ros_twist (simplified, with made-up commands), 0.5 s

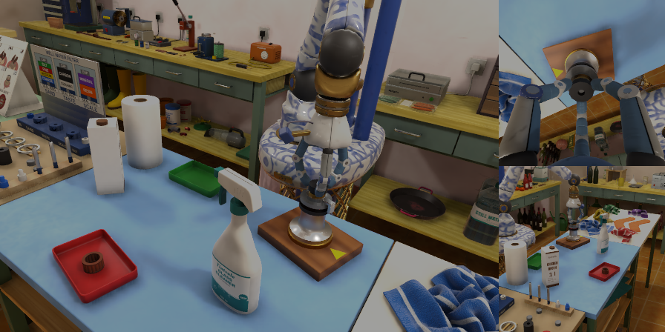R 429 216 151, 0 1 -100, -87 -49 -1, 34, tips 0 -25 146, 21 12 146, -22 12 147. Base. Camera 1020 428 502, -75 -48 -47, -56 82 6

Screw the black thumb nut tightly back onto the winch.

twist: {linear: {x: 0.000, y: 0.000, z: 0.000}, angular: {x: 0.00, y: 0.00, z: 0.97}}
gripper: {position: 0.041}
thumb: {thumb_x: 0.000, thumb_y: -0.013, thumb_z: -0.001}
index: {index_x: 0.012, index_y: 0.006, index_z: -0.001}
middle: {middle_x: -0.011, middle_y: 0.005, middle_z: -0.001}
cmd_vel: {linear: {x: 0.000, y: 0.000}, angular: {z: 0.000}}
